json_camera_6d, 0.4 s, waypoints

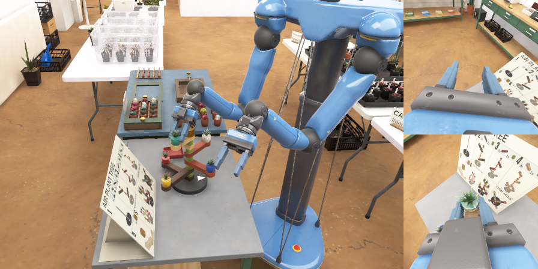R -101 12 1294, -34 92 -21, -90 -25 35, 38. L 78 103 976, -46 81 -37, -86 -29 43, 56. Base. Camera 989, 2 -85 -53
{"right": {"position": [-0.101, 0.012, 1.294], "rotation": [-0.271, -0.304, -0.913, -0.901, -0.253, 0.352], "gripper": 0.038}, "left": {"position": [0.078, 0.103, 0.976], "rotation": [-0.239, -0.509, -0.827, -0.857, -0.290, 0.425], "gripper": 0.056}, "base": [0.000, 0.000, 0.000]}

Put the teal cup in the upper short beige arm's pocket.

{"right": {"position": [-0.100, 0.013, 1.298], "rotation": [-0.253, -0.363, -0.897, -0.901, -0.248, 0.355], "gripper": 0.030}, "left": {"position": [0.079, 0.103, 0.977], "rotation": [-0.238, -0.509, -0.827, -0.857, -0.290, 0.425], "gripper": 0.056}, "base": [0.000, 0.000, 0.000]}
